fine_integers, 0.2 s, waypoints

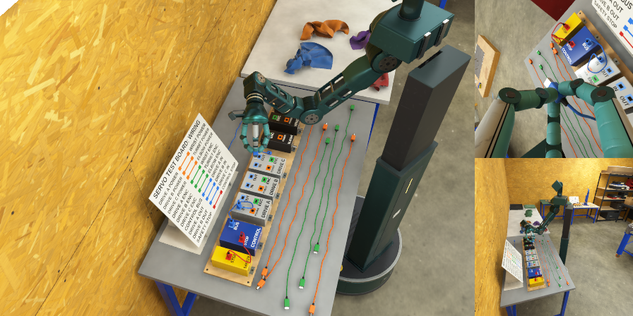R 196 485 364, -51 46 -73, 55 -47 -69, 7, tips 0 -3 145, 14 8 150, -14 8 150. Base. Camera -548 1128 1556, 50 -38 -78, -65 -76 -5
19640,48508,36432,-21976,-10072,3821,681,0,-308,14502,1374,794,15034,-1399,808,15026,0,0,0

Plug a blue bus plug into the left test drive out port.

18088,50566,34773,-22029,-9885,4333,738,0,-208,14446,-1925,-106,12835,1801,-92,12925,-5,0,6
